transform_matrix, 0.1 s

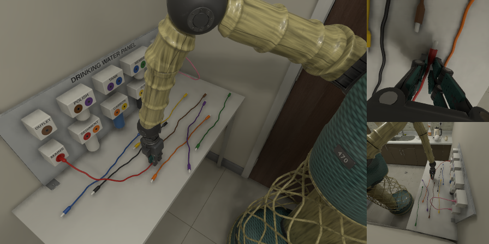R 661 -341 31, -5 -5 -100, -70 72 0, 13. Base. Camera 683 231 867, -17 -67 -72, -98 20 4
matrix: -0.715 -0.698 -0.048 0.661 -0.696 0.716 -0.049 -0.341 0.068 -0.002 -0.998 0.031; gripper: 0.013
base: 0.000 0.000 0.000

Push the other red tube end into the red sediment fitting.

matrix: -0.582 -0.813 -0.037 0.673 -0.811 0.583 -0.056 -0.336 0.067 -0.002 -0.998 0.066; gripper: 0.000
